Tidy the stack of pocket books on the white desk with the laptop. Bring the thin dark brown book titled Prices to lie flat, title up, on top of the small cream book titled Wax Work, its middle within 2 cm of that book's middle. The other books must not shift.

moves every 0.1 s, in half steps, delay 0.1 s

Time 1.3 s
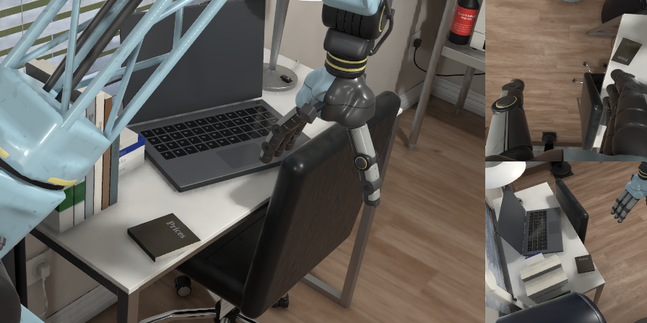C532 R553667507500600500422500563153t500408676i530590678m500590678r470590678e511530424

hold
R494504503500506500500t500502500i500499500m500499500r500499500
R483512509500514500500t500506502i500497501m500497501r500497501
R469524517500524500500t500502500i500497500m500497500r500497500
R460532521500532500500t500507502i500496501m500496501r500496501
R454536524502536501500t500499499i500500499m500500499r500500499
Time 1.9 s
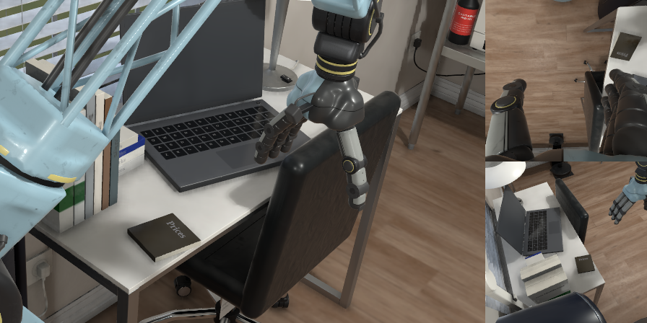C532 R549671510500600500430500572152t500411677i530587679m500587679r470587679e510530426

R452538523502538501500t500499500i500501500m500501500r500501500
R450540522500538500500t500506502i500496501m500496501r500496501
R449540524500538500500t500500499i500499500m500499500r500499500
R450540527500538500500t500502498i500497499m500497499r500497499
R451538525500540500500t500500498i500500499m500500499r500500499
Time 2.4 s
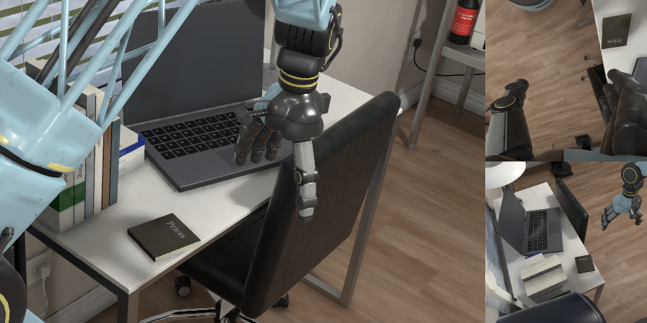C532 R537681516500600500459500591146t500415678i530584679m500584679r470584679e504533436

R451538525500540500500t500506502i500497501m500497501r500497501
R449538524502538501500t500499500i500499500m500499500r500499500
R451540525502538501500t500502499i500496499m500496499r500496499
R452540523500538500500t500501498
R450540527500538500500t500502499i500497499m500497499r500497499
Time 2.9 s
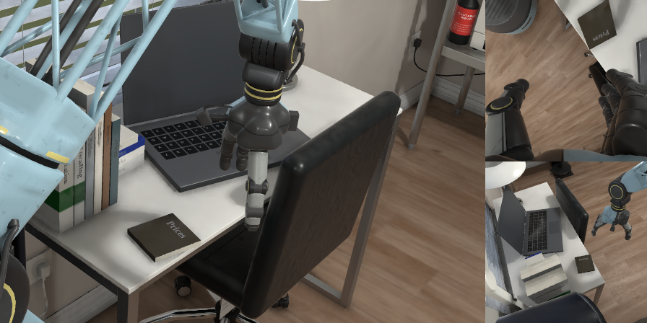C532 R523692523500600500496499600139t500418676i530580678m500580678r470580678e496537450

R451540525501538498500t500502500i500499500m500499500r500499500
R451540525501540498500t500508502i500494501m500494501r500494501
R449538524500538500500t500500499i500497500m500498500r500498500
R448540526502538501500t500502499i500497500m500497500r500497500
R451540525503538499500t500501500i500499500
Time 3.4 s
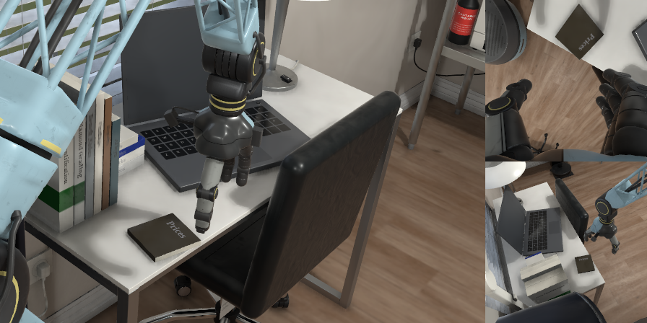C532 R510702530500600501531499595131t500421676i530575678m500575678r470575678e487542461

R451540525501538498500t500510502i500494501m500494501r500494501
R451542525500538500500t500501500i500498500m500499500r500499500
R451544525500540500500t500502499i500497500m500497500r500497500
R449544524500540500500t500499500i500500499m500499500r500499500
R451544525501538498500t500510502i500495501m500494501r500494501
